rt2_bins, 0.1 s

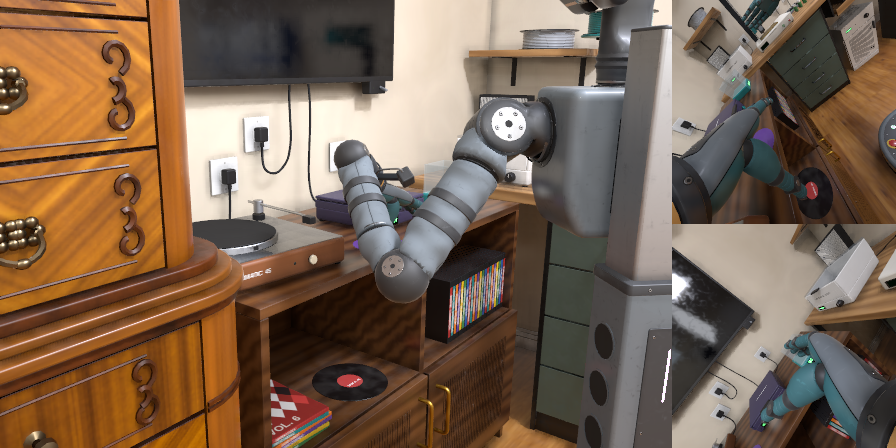R 512 -111 975, 19 98 -2, 98 -19 1, 96, tips 15 -12 123, 21 106 124, 4 106 125, -13 107 122, -28 104 102. L 272 293 811, 13 -9 -99, -67 73 -15, 96, tips 15 12 123, 27 -143 97, 4 -153 102, -18 -145 97, -38 -123 85. Camera -871 538 1140, 96 -10 -25, -10 -99 0

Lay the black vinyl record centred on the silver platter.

0 128 128 128 128 128 128 0 128 128 128 128 128 128 128 128 128 128 128 128 128 128 128 127 119 113 138 130 116 0 128 128 128 128 128 128 128 128 128 128 128 128 128 128 128
